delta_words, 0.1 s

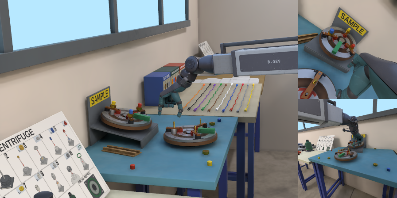R 66 423 1684, -2 100 -4, -90 0 43, 44, tips 16 4 122, 15 91 122, 6 36 87, -9 31 78, -18 32 70. Base. Camera 1369, -1 21 98, 100 4 0

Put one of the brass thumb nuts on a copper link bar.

R left 32 away 49 tipnear 1 cw 8 tipleft 1 close 1t500500500i500500500m500500500r500500499l500500501 B500500500
